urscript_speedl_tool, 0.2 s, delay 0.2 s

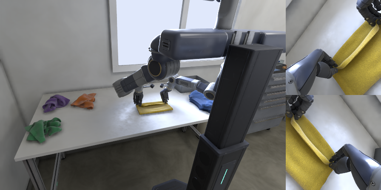R 212 659 1171, 14 97 -21, -53 25 81, 0, tips 16 38 124, 21 51 126, 3 48 125, -13 47 122, -27 49 109. L 3 658 1111, 1 97 -25, 3 -25 -97, 0, tips 15 -36 125, 21 -51 126, 2 -50 124, -12 -47 122, -28 -49 109. Base. Camera 1491, 2 46 89, 100 -4 0

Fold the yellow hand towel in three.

speedl(in_tool([-0.007, 0.030, -0.014, 0.00, 0.00, 0.00]), a=5) # right
rq_move(255) # right
set_thumb([0.000, 0.000, 0.000]) # right
set_index([0.000, 0.000, 0.000]) # right
set_middle([0.000, 0.000, 0.000]) # right
set_ring([0.000, 0.000, 0.000]) # right
set_little([0.000, 0.000, 0.000]) # right
speedl(in_tool([-0.007, -0.035, -0.014, 0.00, 0.00, 0.00]), a=5) # left
rq_move(255) # left
set_thumb([0.000, 0.000, 0.000]) # left
set_index([0.000, 0.000, 0.000]) # left
set_middle([0.000, 0.000, 0.000]) # left
set_ring([0.000, 0.000, 0.000]) # left
set_little([0.000, 0.000, 0.000]) # left
set_base([0.000, 0.000, 0.00])
